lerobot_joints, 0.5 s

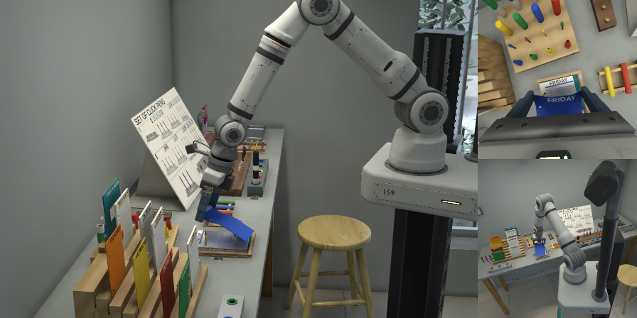R joints 53 42 110 -3 11 28, 398 -458 875, 16 -24 -96, -97 -21 -11, 94. Torso joints 554. Base. Camera 1723 303 1531, -85 -43 -32, -45 89 0
{"j1.pos": 53.3, "j2.pos": 42.0, "j3.pos": 109.7, "j4.pos": -3.2, "j5.pos": 11.5, "j6.pos": 28.5, "grip.pos": 85, "t1.pos": 554.4, "forward.pos": 0.0, "left.pos": 0.0, "turn_left.pos": 0.0}

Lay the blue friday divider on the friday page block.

{"j1.pos": 54.4, "j2.pos": 46.6, "j3.pos": 100.5, "j4.pos": -2.6, "j5.pos": 29.8, "j6.pos": 37.5, "grip.pos": 85, "t1.pos": 554.5, "forward.pos": 0.2, "left.pos": 0.0, "turn_left.pos": 0.0}
